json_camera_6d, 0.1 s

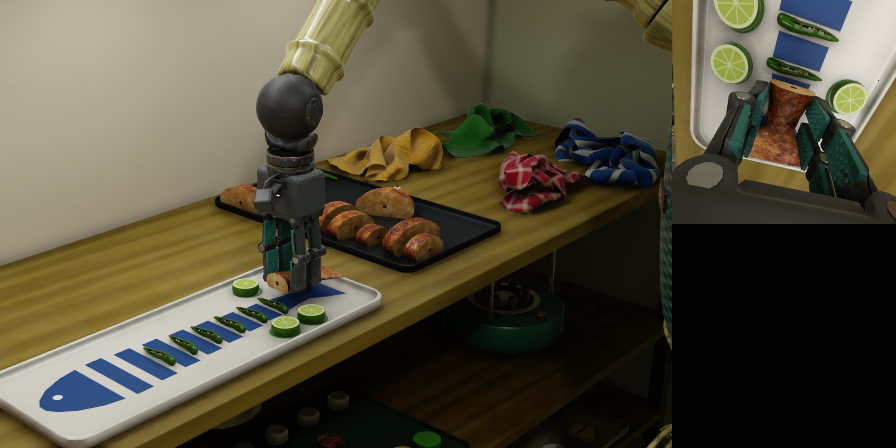R -60 63 1514, 0 93 36, -73 -24 63, 40. Base. Camera 656, 0 -93 -36
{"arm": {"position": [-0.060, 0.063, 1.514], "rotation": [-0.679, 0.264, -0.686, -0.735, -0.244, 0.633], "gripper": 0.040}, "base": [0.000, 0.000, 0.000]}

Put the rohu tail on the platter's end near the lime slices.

{"arm": {"position": [-0.061, 0.068, 1.516], "rotation": [-0.678, 0.264, -0.686, -0.735, -0.244, 0.633], "gripper": 0.035}, "base": [0.000, 0.000, 0.000]}
